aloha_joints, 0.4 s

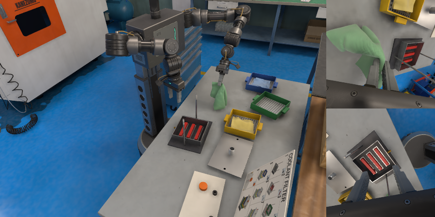R joints 125 40 -120 114 -73 21 -108, 481 -300 292, 0 0 -100, -100 2 0, 50. L joints 96 38 -113 118 -36 -7 1, 489 103 166, 16 -55 -82, 23 -79 57, 9. Torso joints 796. Base. Camera 1186 -976 1041, -59 49 -64, 69 71 -9
[1.671, 0.665, -1.975, 2.064, -0.623, -0.121, 0.015, 0.08, 2.176, 0.698, -2.098, 1.996, -1.279, 0.369, -1.887, 0.46, 0.796, 0.000, 0.000, 0.000]

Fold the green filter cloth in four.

[1.718, 0.543, -2.033, 1.961, -0.720, -0.068, 0.073, 0.08, 2.178, 0.698, -2.097, 1.996, -1.280, 0.371, -1.887, 0.46, 0.796, 0.000, 0.000, 0.000]
